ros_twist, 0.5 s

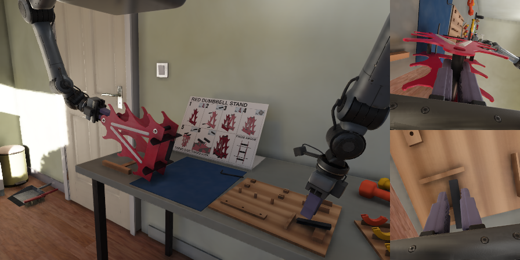R 246 -421 52, 5 24 -97, 98 -19 0, 21. L 242 336 193, 19 -94 -30, 0 -31 95, 14. Base. Camera -415 -477 400, 82 52 -24, 54 -84 4

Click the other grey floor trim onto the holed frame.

right_twist: {linear: {x: -0.002, y: 0.000, z: -0.039}, angular: {x: 0.00, y: 0.00, z: 0.00}}
right_gripper: {position: 0.028}
left_twist: {linear: {x: 0.000, y: 0.000, z: 0.000}, angular: {x: 0.00, y: 0.00, z: 0.00}}
left_gripper: {position: 0.000}
cmd_vel: {linear: {x: 0.000, y: 0.000}, angular: {z: 0.000}}
